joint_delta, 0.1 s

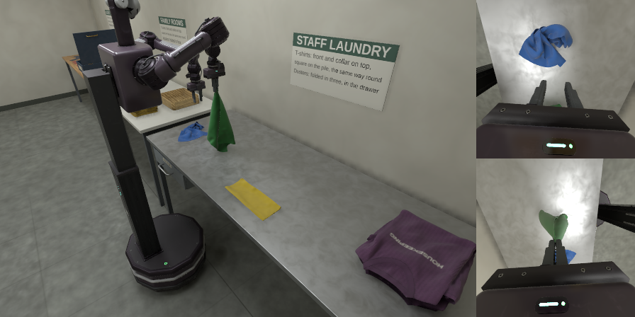R joints 122 24 -110 105 -76 26 79, 453 -71 1215, 0 0 -100, -100 0 0, 2. L joints 101 45 -115 99 -72 5 53, 487 227 1065, 0 1 -100, 100 -2 0, 37. Torso joints 900. Base. Camera -302 -1340 1693, 48 69 -54, 81 -59 -4

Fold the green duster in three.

R499499500500500500501502 L500500500499500500499500
